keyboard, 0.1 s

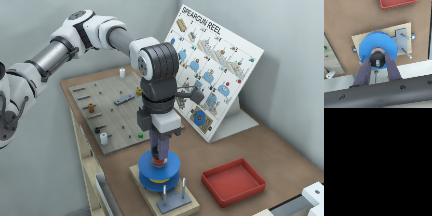R -7 517 561, 0 100 0, 46 0 -89, 31. Base. Camera 1503, 0 58 81, 100 0 0

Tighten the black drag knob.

> e12 x30
